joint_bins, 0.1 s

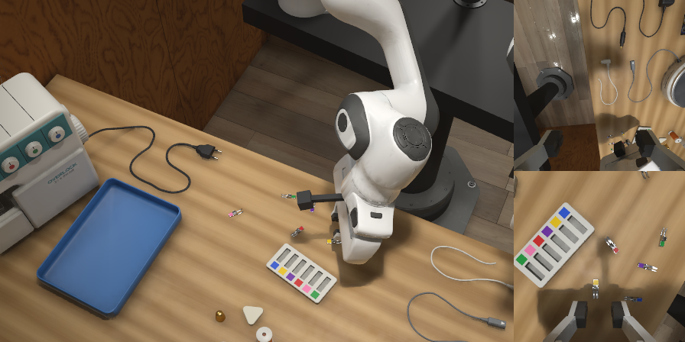R joints 42 53 0 69 -24 62 -73, 654 99 56, 22 -30 -93, -80 -60 1, 26. L joints -1 -10 -2 137 1 52 89, 536 379 229, 3 -2 -100, 100 4 3, 80. Camera 1201 385 1141, -43 -37 -83, -58 82 -6

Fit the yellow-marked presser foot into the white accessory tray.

127 129 128 127 128 127 128 82 127 126 127 130 128 128 126 255
